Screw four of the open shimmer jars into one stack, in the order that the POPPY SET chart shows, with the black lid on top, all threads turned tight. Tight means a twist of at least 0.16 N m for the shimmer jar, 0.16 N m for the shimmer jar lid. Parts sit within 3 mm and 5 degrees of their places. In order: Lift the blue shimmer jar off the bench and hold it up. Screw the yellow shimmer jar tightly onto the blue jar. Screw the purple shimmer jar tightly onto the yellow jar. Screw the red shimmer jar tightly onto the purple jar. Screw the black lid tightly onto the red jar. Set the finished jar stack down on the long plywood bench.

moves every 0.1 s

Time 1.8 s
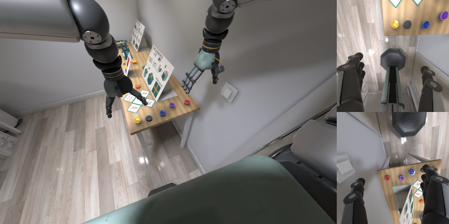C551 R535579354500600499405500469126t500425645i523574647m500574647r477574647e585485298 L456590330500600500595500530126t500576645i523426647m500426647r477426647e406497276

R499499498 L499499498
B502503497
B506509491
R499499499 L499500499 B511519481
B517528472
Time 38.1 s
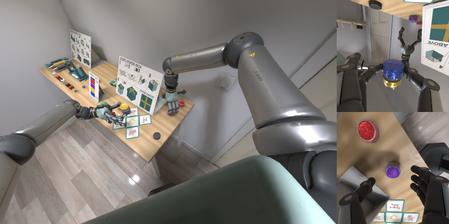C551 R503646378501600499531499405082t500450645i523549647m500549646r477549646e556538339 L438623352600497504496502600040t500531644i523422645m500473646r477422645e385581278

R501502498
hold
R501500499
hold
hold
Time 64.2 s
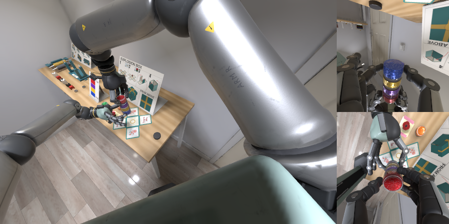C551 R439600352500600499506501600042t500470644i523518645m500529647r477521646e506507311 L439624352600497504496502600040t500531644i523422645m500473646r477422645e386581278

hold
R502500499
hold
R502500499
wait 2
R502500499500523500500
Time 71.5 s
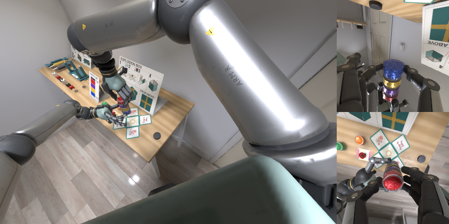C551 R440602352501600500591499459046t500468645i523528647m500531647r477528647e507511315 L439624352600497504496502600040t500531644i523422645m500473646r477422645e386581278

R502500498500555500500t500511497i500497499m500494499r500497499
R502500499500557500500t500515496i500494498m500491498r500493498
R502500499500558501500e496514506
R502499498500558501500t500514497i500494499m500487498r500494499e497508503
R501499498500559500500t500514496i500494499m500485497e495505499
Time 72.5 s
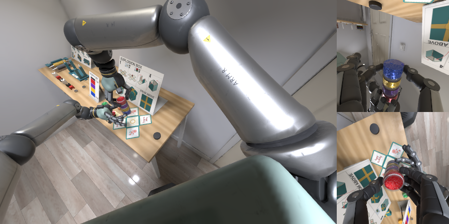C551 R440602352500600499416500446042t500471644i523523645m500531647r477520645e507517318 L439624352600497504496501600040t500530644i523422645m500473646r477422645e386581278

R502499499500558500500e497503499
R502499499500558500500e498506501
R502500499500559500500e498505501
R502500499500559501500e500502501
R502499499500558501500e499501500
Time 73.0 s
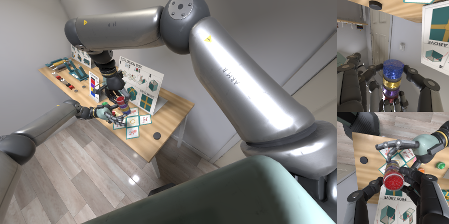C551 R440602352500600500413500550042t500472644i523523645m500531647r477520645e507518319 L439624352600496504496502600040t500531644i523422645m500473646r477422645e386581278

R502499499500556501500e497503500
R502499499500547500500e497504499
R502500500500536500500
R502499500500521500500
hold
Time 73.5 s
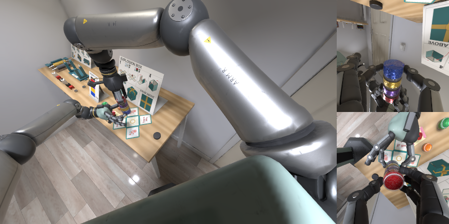C551 R440602352500600500461500592042t500472644i523523645m500531647r477520645e507519319 L439623352600496503497503600040t500531644i523422645m500473646r477422645e386580279

hold
hold
Rt500508499i500498500m500492499r500499500
Rt500499500i500499500m500499500r500499500
R502498500i500501500m500501500r500501500
R502496499
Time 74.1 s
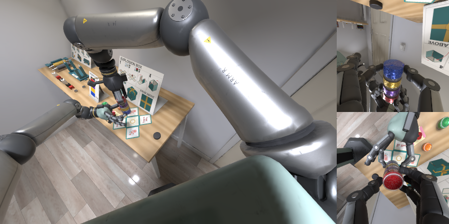C551 R440601352500600500461500592046t500469645i523523646m500532647r477520645e507519319 L439623352600496503497503600040t500531644i523422645m500473646r477422645e386580279

R502490499t500500499i500502500m500501500r500502500
R504483498501499501500i500502500m500502500r500502500e500485493
R514472497501490501500t500496500i500506500m500505500r500506500e512472493
R527466496500478500500t500492501i500510501m500508500r500513501
R540473491500464500500t500489501i500513501m500510500r500517501
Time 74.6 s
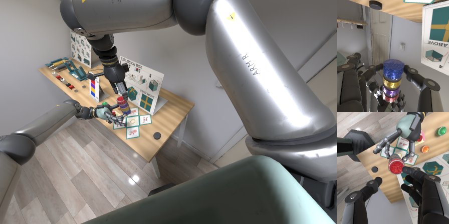C551 R447589351500600501441499581056t500465645i523531646m500538647r477529646e514508317 L439624352600496504496502600040t500531644i523422645m500473646r477422645e386581278

R548489485500454500500t500488501i500514501m500511500r500518501
R549505481500450500500t500487500i500514500m500512500r500516500
R545516479500449499500t500489500i500511500m500510500r500512500
R537529480500449499500m500505500
R528539482500449499500i500504500m500501500e519504508
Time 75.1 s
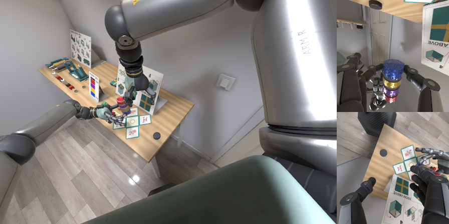C551 R469597341499600500400499499083t500450645i523548647m500551647r477548647e539500321 L438623352600497504496502600040t500531644i523422645m500473646r477422645e385581278

R522546485500450499500m500498500e507508508
R518550488500449499500e500511508
R515551490500448500500e494515509
R513550490500449500500e496526516
R512551491500449500500e497535521
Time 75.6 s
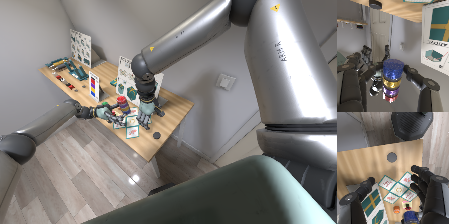C551 R478625335500600499444499417083t500449645i523549647m500549647r477549647e540507327 L439624352600497504496502600040t500531644i523422645m500473646r477422645e386581278

R512551492500450500500e497540521
R510546493501460500500e499540518
R508540494501470500500e498535514
R505526496500484500500
R503514497
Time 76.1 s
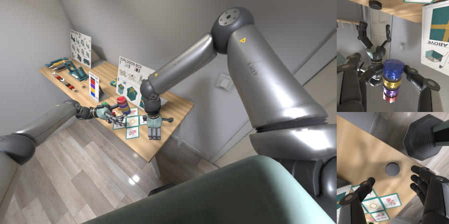C551 R481646333501600499496499400083t500449645i523549647m500549647r477549647e539525334 L438624352600497504496502600040t500531644i523422645m500473646r477422645e385581278

R502507498
hold
R501500499
hold
hold
R500504500t500504500i500497500m500498500r500497500
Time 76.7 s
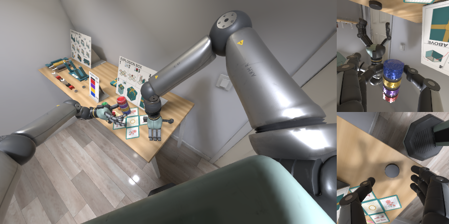C551 R482647332501600499496499400083t500449645i523549647m500549647r477548647e539526335 L438624352600497504496502600040t500531644i523422645m500473646r477422645e385581278

R500510500t500507500i500493500m500494500r500493500e499514504
R500517500501500500500t500511500i500490500m500491500r500490500e499523506
R500521500t500510500i500489500m500489500r500489500e499524506
R500522500501500501500i500489500m500489500r500488500e497520504
R500521499t500506500i500488500m500489500r500488500
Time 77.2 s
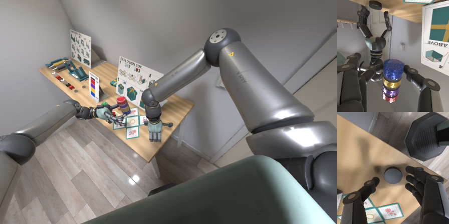C551 R481657333500600500496500400059t500460645i523535647m500537647r477535647e538535337 L438624352600497504496502600040t500531644i523422645m500473646r477422645e385581278

R501516499t500507500i500488500m500488500r500488500
R501509499t500510500i500489500m500488500r500495500e500512502
Rt500511500i500495500m500494500r500495500e503508502
Rt500506500i500496500m500494500r500496500
R502503501t500503499i500499500m500496499r500498500
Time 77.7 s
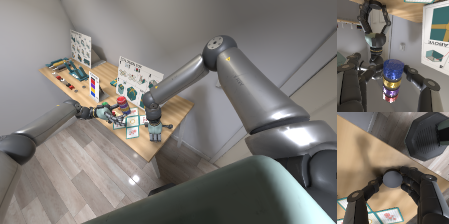C551 R481660333500600500496500400044t500468646i523524647m500530647r477525647e538540339 L438624352600497504496502600040t500531644i523422645m500473646r477422645e385581279

R502503500501500500500t500508497i500496499m500492498r500496499
Rt500514496i500494498m500489497r500494498
Rt500514496i500493498
Rt500514496i500494498m500488498r500495498
Rt500514496i500495499r500496499
R501501500
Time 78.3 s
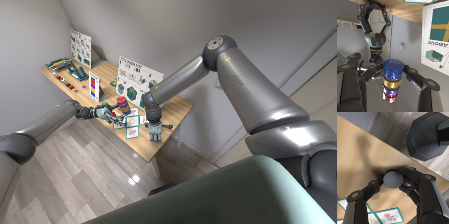C551 R481661333500600500496500400042t500470644i523521646m500530646r477521645e538540338 L438624352600497504496502600040t500531644i523422645m500473646r477422645e385581279

R501495500
R501486501501498500500
R501470502501489500500m500484497r500496499
R500457504501478500500
R497451506501464500500
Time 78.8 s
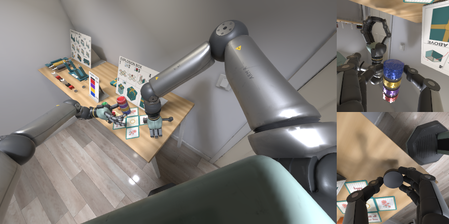C551 R481647334500600501519501402042t500471644i523521646m500530647r477521645e540531337 L438623352600497504496502600040t500531644i523422645m500473646r477422645e385581278

R494452506500454500500e499460487
R491452507500449500500e495458483
R489454507500449500500
R486453507500447500500
R485454507501447500500
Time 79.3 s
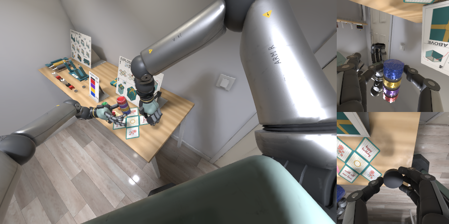C551 R474622339499600500591501459042t500471644i523521646m500530647r477521645e539510328 L438624352600496504496502600040t500531644i523422645m500473646r477422645e385581278

R484455508501448500500
R482456509500448499500e486478482
R479458510500448499500e482482482
R476460510500448500500e477483478
R473463511501448500500e473488479
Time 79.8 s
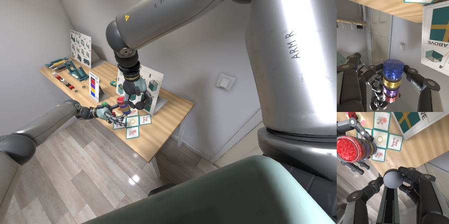C551 R463599344500600499585501552042t500471644i523521646m500530647r477521645e531496316 L439624352600497504496502600040t500531644i523422645m500473646r477422645e386581278

R470466512501448500500e469494481
R466471514500448500500e463502484
R465478513500450500500e460508484
R467492509501459500500
R473503505501471501500
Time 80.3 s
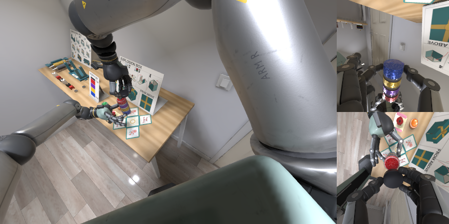C551 R444589351501600499516501599042t500471644i523521646m500530647r477521645e513497307 L439624352600496504496502600040t500531644i523422645m500473646r477422645e386581278

R485509502500484501500
R497509500
R502506500
hold
R502500499
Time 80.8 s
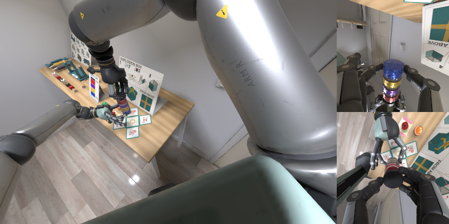C551 R441592352500600499507501600042t500471644i523521646m500530647r477521645e508500307 L439624352600497504496502600040t500531644i523422645m500473646r477422645e386581278

hold
hold
hold
hold
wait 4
R500501498
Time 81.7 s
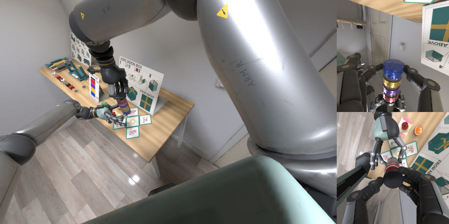C551 R441593352500600499507501600042t500471644i523521646m500530647r477521645e508500307 L439624352600497504496502600040t500531644i523422645m500473646r477422645e386581278

R497503498
R497504499
R499503499
R501503499
R502504499
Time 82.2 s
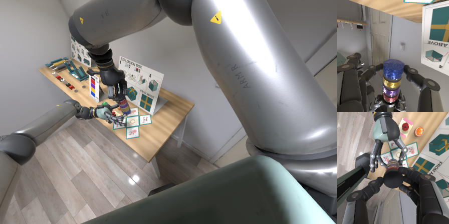C551 R440595352500600499507501600042t500471644i523521646m500530647r477521645e507502307 L439624352600497504496502600040t500531644i523422645m500473646r477422645e386581278

R503503499
R502502499t500513497i500495498
hold
R502500498
R502500498
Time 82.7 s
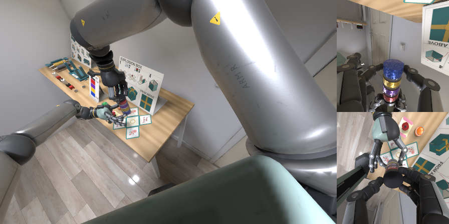C551 R440596352500600499507501600042t500470645i523520645m500530647r477520645e507502307 L439624352600497504496502600040t500531644i523422645m500473646r477422645e386581278

hold
hold
R502500499500524500500
R502500499499549500500
R502500499499558501500e500520517
R502500499500559500500
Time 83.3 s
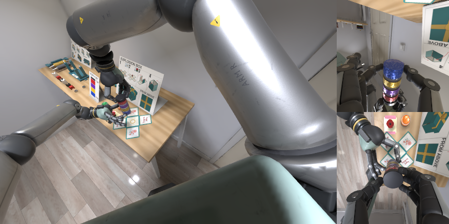C551 R440596352499600499560501580042t500470645i523520645m500530647r477520645e508506311 L439624352600497504496502600040t500531644i523422645m500473646r477422645e386581278

R503500499499561500500
R502500498499559500500
R502500498500557500500
R502500498500557500500
R503500498500557501500e498512507
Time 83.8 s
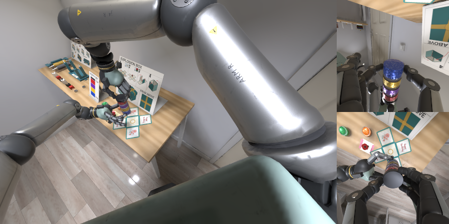C551 R440596352499600500599501483042t500470645i523520645m500530647r477520645e508513317 L439624352600497504496502600040t500531644i523422645m500473646r477422645e386581278

R503501499500557501500e498506503
R502500499500557500500e496502498
R501500498499557500500e496500496
R501500498500557500500e496501497
R502500498500556500500e496503498
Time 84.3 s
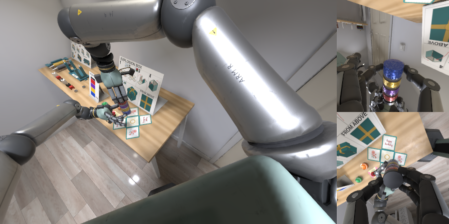C551 R440596352500600501533501406042t500470645i523520645m500530647r477520645e508514317 L439624352600497504496502600040t500531644i523422645m500473646r477422645e386581278

R502500499500556501500e496504500
R502500499500557501500e497502499
R502500499500557500500e495502497
R502500498500557500500e494503497
R501500498500557500500e496504498
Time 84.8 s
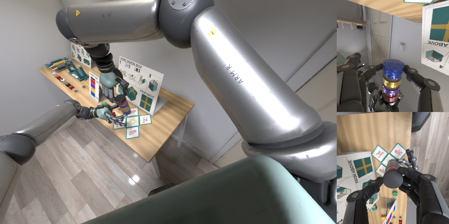C551 R440596351501600501434501425042t500470645i523520645m500530647r477520645e507514316 L439624352600497504496502600040t500531644i523422645m500473646r477422645e386581278

R502500499500557500500e495502497
R502500499500557500500e495502497
R502500499500558500500e497503498
R502500499499557501500e496504500
R502500499499556500500e496505499
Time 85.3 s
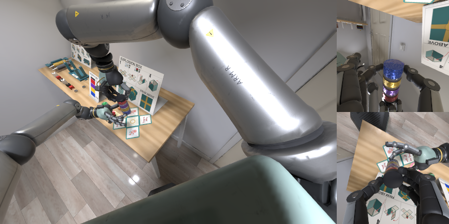C551 R440596352501600500402501520042t500470645i523520645m500530647r477520645e507514316 L439624352600497504496502600040t500531644i523422645m500473646r477422645e386581278

R503500499500555500500e496504499
R502500498500545500500e497502499
R502499498500534500500
R503499499500519500500
hold
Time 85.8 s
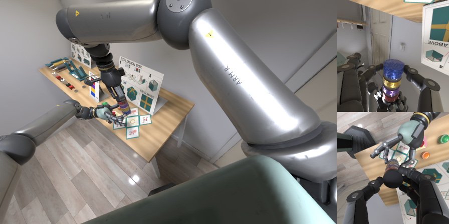C551 R440596352501600500440501580042t500470645i523520645m500530647r477520645e507514316 L439624352600497504496502600040t500531644i523422645m500473646r477422645e386581278

R502500499500501500500
hold
Rt500509498i500497499m500489497r500497499
R503500498500499500500t500503500i500499500m500497500r500499500
Rt500499500i500501500m500501500r500501500
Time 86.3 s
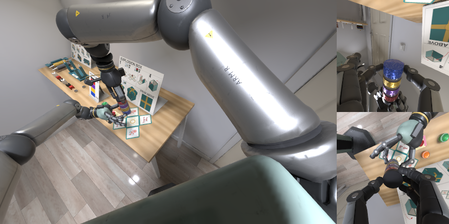C551 R440596352501600500441501580043t500469645i523520645m500530647r477520645e507515317 L439624352600497504496502600040t500531644i523422645m500473646r477422645e386581278

R502499499500498500500
Rt500499500i500501500m500501500r500501500
R502500498500499500500i500501500r500501500
R502500498500494500500t500497500i500504500m500503500r500504500
R502500499500475500500t500492500i500511501m500507500r500512501
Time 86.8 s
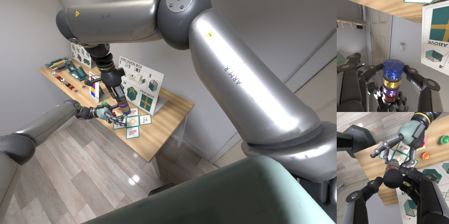C551 R440596352501600500436501577047t500468645i523523646m500532647r477522646e507514316 L439624352600497504496502600040t500531644i523422645m500473646r477422645e386581278

R501499499500457500500i500515501m500508500r500516501
R501499499500447501500t500495500i500511501m500505500r500511501e498488491
R501499498501446501500t500499500m500501500
R502499498501444500500m500498500
R502500498500443500500e498497496
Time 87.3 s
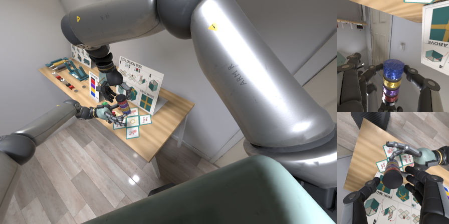C551 R440597352501600500400501494059t500461645i523536647m500538647r477536647e507508312 L439624352600497504496502600040t500531644i523422645m500473646r477422645e386581278

R502500498500445500500e499501500
R502500499500444500500e499502500
R503499499500443500500e498503500
R503499498500444500500e498503501
R502500498501443500500e498503501
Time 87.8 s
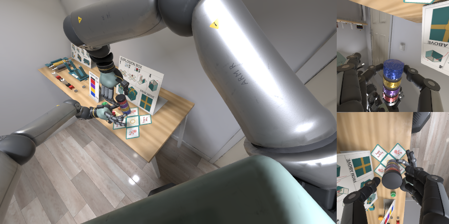C551 R440597351500600500455500411058t500462645i523536647m500537647r477536647e508507312 L439624352600496504496502600040t500531644i523422645m500473646r477422645e386581278

R502500499501443500500e498503500
R502500499500444500500e498503500
R502499499500444500500e498502500
R502499499501444500500e498502500
R503500499501445500500e498503500
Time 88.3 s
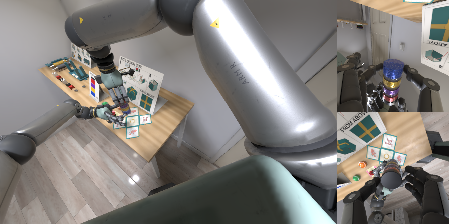C551 R440597351500600500556500417058t500462645i523536647m500537647r477536647e508507312 L439624352600497504496502600040t500531644i523422645m500473646r477422645e386581278

R503500499501444500500e496504501
R502499500500445500500e497504501
R501499500500454500500e497504501
R502500499500466500500
R502500499500482500500
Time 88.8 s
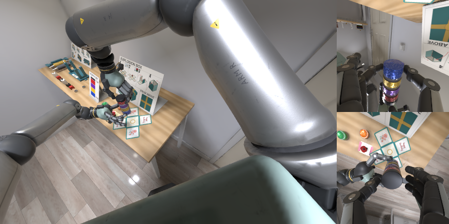C551 R440598352500600500600500491058t500462645i523536647m500537647r477536647e508507312 L439624352600497504496502600040t500531644i523422645m500473646r477422645e386581278

hold
hold
Rt500502500i500498500m500498500r500498500
R502499499501502500500t500506500i500494500m500494500r500494500
Rt500509500i500491500m500491500r500491500
